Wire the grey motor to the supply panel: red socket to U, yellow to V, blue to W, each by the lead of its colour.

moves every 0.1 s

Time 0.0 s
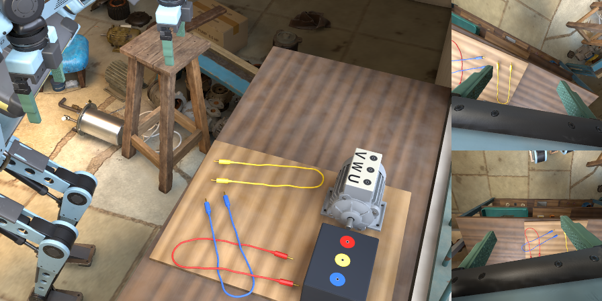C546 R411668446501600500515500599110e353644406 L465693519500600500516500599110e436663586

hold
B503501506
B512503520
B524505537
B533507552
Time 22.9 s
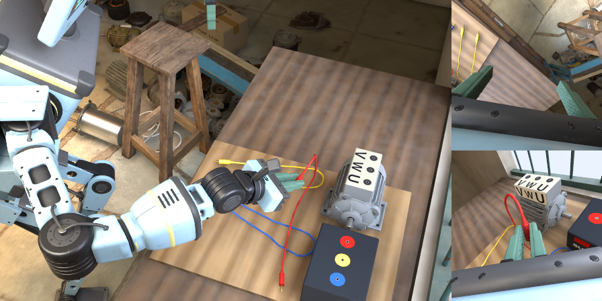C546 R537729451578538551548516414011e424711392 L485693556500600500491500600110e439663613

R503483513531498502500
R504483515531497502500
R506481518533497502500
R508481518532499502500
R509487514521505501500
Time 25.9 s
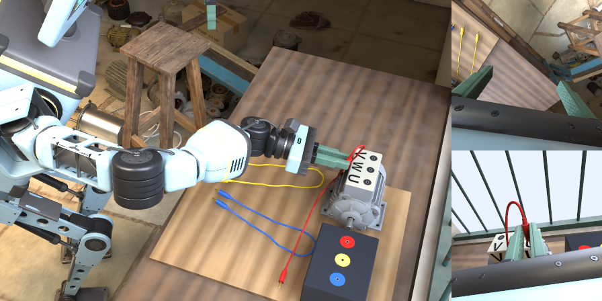C546 R566719454596509475475500403011e455695421 L485693556500600500491500600110e439663613

R523500494497500491500
R514501497499499495500
R506500498
R501500499500500500500
hold
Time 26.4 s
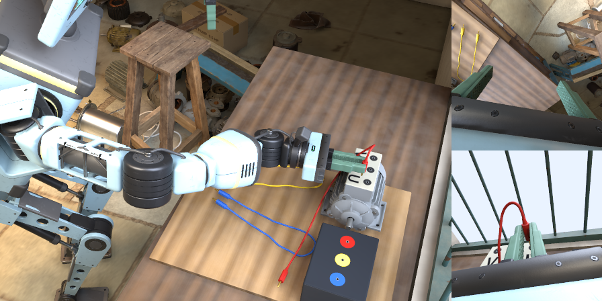C546 R573719452597499476476500403011e458699424 L485693556500600500491500600110e439663613

hold
hold
R507502498e504500506
R513504496e505501509
R510506497
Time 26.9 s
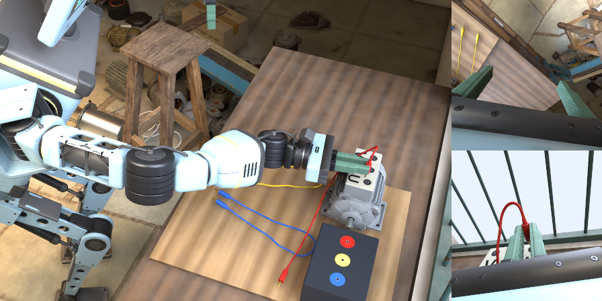C546 R575720451597500475475500403011e459700426 L485693556500600500491500600110e439663613

R504507499
R501506499
R500506500
R500507501
R500507500
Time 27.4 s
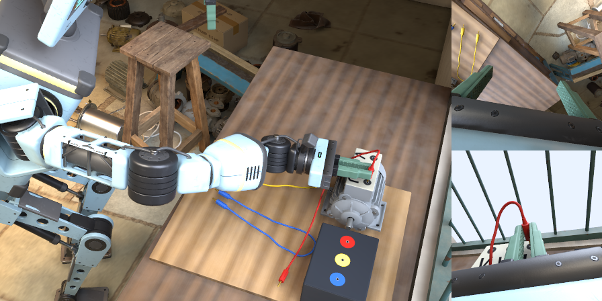C546 R577724451597500475475500403011e460702427 L485693556500600500491500600110e439663613

R500506500
R500506500
R500506500
hold
hold
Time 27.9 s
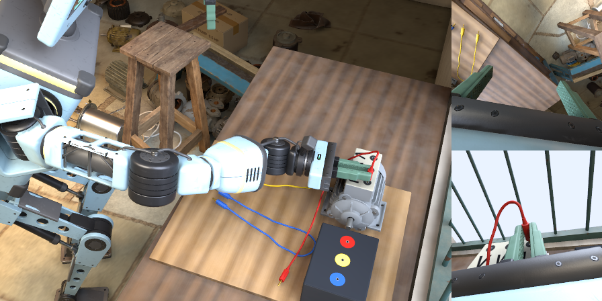C546 R577725451597499475475500403011e460703427 L485693556500600500491500600110e439663613

R500508500
R500512500
R500515500501500503500
R500517500501500504500
R500518500
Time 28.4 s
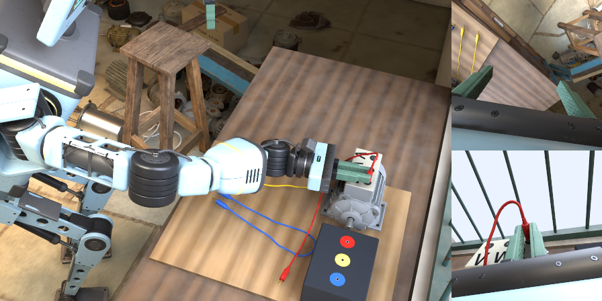C546 R577727451597498475475501403011e460704428 L484692556500600500491500600110e439663613

R500519500501500505500
hold
hold
hold
hold
R499509500500499503500
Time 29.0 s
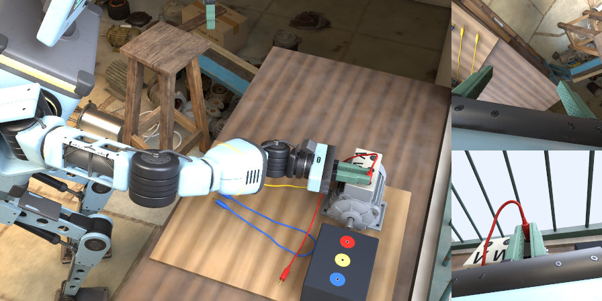C546 R577728451597499475475501403011e460704428 L485692556500600500491500600110e439663613

R499504500500499502500
R500501500500500501500
R500498500
R500497500
hold
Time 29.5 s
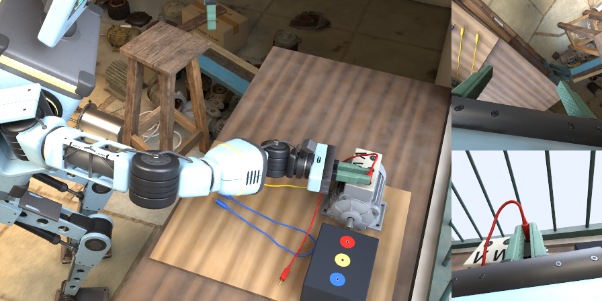C546 R577728451597500475475500403011e460704427 L485693556500600500491500600110e439663613

hold
R499499500
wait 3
R500499500500500500519
hold
hold
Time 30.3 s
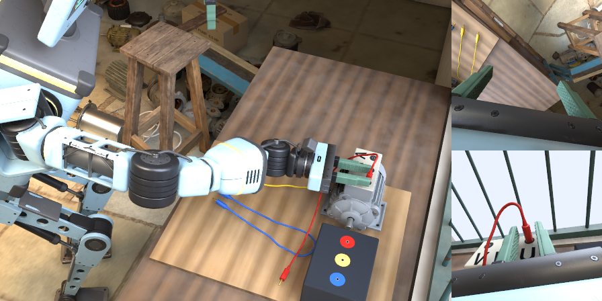C546 R577727451597500475475500403030e460704427 L485692556500600500491500600110e439663613

hold
R499502500
R492499502
R482495503
R471495501512501502500
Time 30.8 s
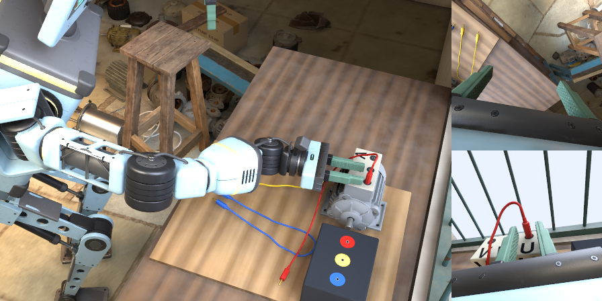C546 R571726452597501475475502403030e458703424 L485693556500600500491500600110e439663613

R463498498527503506500
R464500494539505507500e479494472
R471503492545508505500e481497477
R477504490546512504500
R480506489546514505500
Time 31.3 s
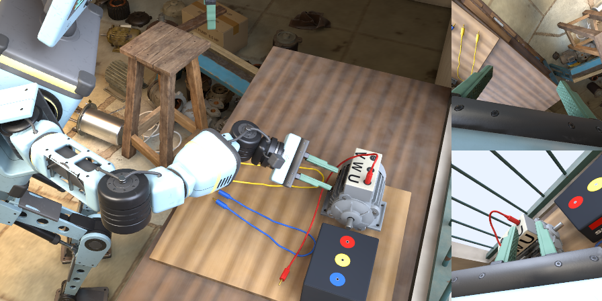C546 R556727448592528474462559429030e448701411 L485692556500600500491500600110e439663613

R482507488546516505500
R484507488545519504500
R485507488543522504500e493501493
R486507488542524505500e492499493
R486506487541526506500
